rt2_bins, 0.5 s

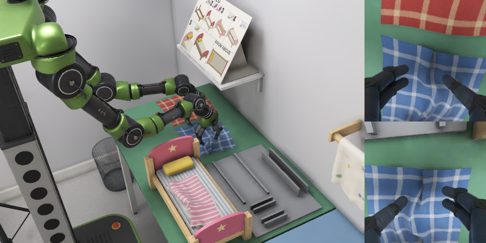R 642 -60 46, -5 0 -100, -100 -1 5, 54, tips 0 -37 145, 12 35 146, -12 35 147. L 652 92 46, -5 0 -100, 100 1 -5, 53, tips 0 36 146, 12 -35 146, -12 -34 146. Base. Camera 28 -1399 1292, 27 74 -61, 91 -40 -8

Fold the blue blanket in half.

0 129 127 126 128 128 128 166 128 132 128 128 124 128 128 124 128 129 128 126 128 126 128 167 128 124 128 128 132 128 128 131 128 128 128 128
